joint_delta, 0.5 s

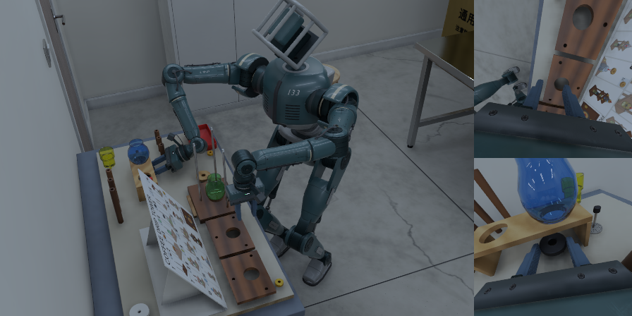R joints 102 37 -137 111 -156 90 134, 546 -308 48, 74 -56 -38, -61 -80 -1, 52. L joints 105 29 -102 62 -76 93 92, 587 226 160, 0 0 -100, 87 -49 0, 39. Torso joints 305. Base. Camera 1401 987 1252, -57 -55 -61, -67 74 -5

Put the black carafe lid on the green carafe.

R517491532592534593511498 B500500500
